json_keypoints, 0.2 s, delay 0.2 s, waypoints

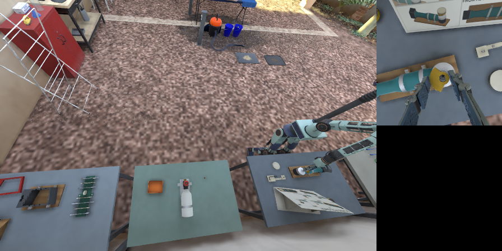R 401 -212 972, 24 0 -97, 0 -100 0, 45. Base. Camera 455 -1507 2117, -45 13 -88, 10 99 10
{"arm": {"points": [372.0, -212.6, 1088.5, 401.5, -179.9, 972.3, 401.3, -244.6, 972.1]}, "base": [0.0, 0.0, 0.000]}

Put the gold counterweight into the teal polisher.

{"arm": {"points": [373.6, -211.9, 1076.4, 403.8, -184.9, 960.2, 403.0, -240.0, 960.2]}, "base": [-0.1, 0.0, 0.000]}
